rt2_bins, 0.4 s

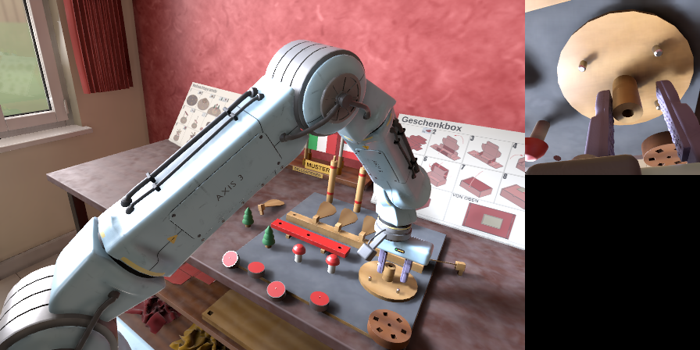R 588 -222 42, 0 -1 -100, 2 -100 1, 36. Base. Camera -16 -336 500, 74 54 -41, 60 -80 3

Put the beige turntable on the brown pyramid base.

0 128 128 128 128 127 128 255 128 128 128
